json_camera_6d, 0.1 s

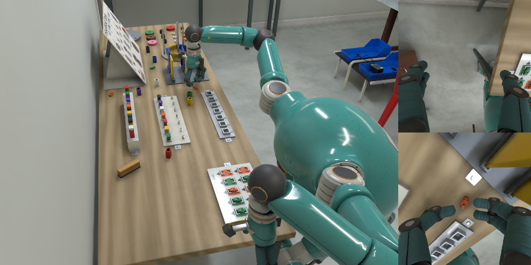R -20 -221 1605, 1 78 63, 55 -53 65, 28, tips 0 -24 130, 12 22 131, -12 22 131. L 131 281 819, 1 79 61, -20 -60 78, 126, tips 0 75 145, 12 -74 147, -12 -74 147. Base. Camera 1640, 0 -79 -61
{"right": {"position": [-0.020, -0.221, 1.605], "rotation": [-0.836, -0.335, 0.435, 0.549, -0.531, 0.646], "gripper": 0.028, "thumb": [0.000, -0.024, 0.130], "index": [0.012, 0.022, 0.131], "middle": [-0.012, 0.022, 0.131]}, "left": {"position": [0.131, 0.281, 0.819], "rotation": [-0.979, 0.133, -0.153, -0.202, -0.598, 0.775], "gripper": 0.126, "thumb": [0.000, 0.075, 0.145], "index": [0.012, -0.074, 0.147], "middle": [-0.012, -0.074, 0.147]}, "base": [0.000, 0.000, 0.000]}

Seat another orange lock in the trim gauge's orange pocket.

{"right": {"position": [-0.019, -0.209, 1.614], "rotation": [-0.831, -0.339, 0.441, 0.556, -0.528, 0.642], "gripper": 0.022, "thumb": [0.000, -0.018, 0.130], "index": [0.012, 0.017, 0.131], "middle": [-0.012, 0.018, 0.131]}, "left": {"position": [0.131, 0.281, 0.819], "rotation": [-0.979, 0.133, -0.153, -0.202, -0.598, 0.775], "gripper": 0.126, "thumb": [0.000, 0.075, 0.145], "index": [0.012, -0.074, 0.147], "middle": [-0.012, -0.074, 0.147]}, "base": [0.000, 0.000, 0.000]}
